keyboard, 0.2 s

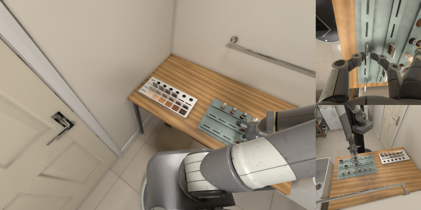R 496 790 283, 6 99 10, 56 -11 82, 12, tips 0 -18 176, 30 124 157, 0 16 178, -30 125 157. Base. Camera 893, 0 84 55, 100 0 0

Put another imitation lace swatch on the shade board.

> d3 f2 s3 x1
